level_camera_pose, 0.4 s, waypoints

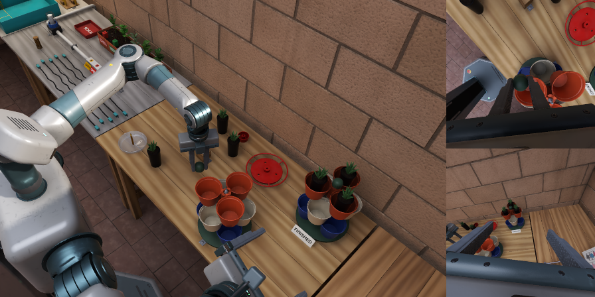R 120 681 287, 57 57 59, 54 29 -79, 128. L -65 1045 806, -1 100 0, 98 1 21, 34. Base. Camera 1340, 2 76 65, 100 -2 0
R530670322557557559554529421128 L484761451499600500598501521034 B500500500

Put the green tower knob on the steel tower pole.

L505763436500600500591500541024
